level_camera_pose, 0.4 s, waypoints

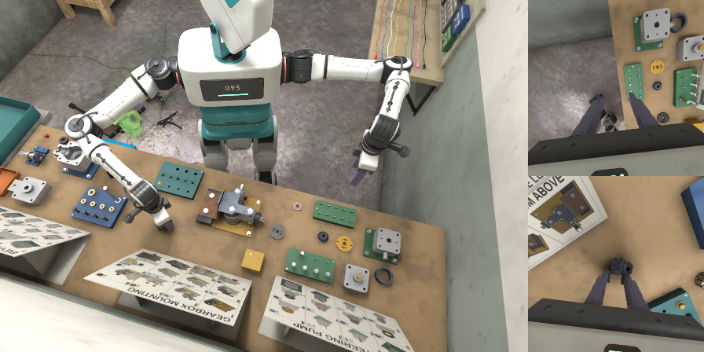R -344 1069 369, 0 100 0, -57 0 82, 35. L 332 878 481, 0 100 1, -26 1 -96, 60. Base. Camera 1090, 2 88 47, 100 -2 0
R414767342500600500443500582035 L583719370500600501474501404060 B500500500

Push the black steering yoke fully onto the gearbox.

R414747342500600500443500582000
